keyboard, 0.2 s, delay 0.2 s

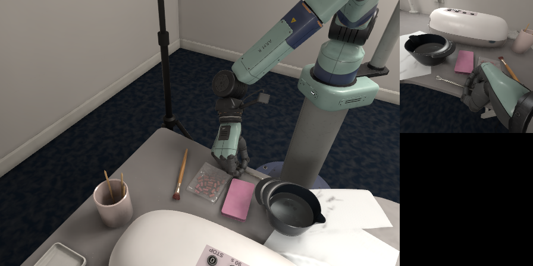R 125 576 484, 42 87 -27, -54 0 -84, 0, tips 18 36 106, 19 53 108, 7 43 69, -10 40 61, -21 40 55. Camera 573, 1 67 74, 100 -2 0

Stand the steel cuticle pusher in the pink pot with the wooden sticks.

> r10 middle 0 1 -1 ring -1 1 -2 little 0 0 -1
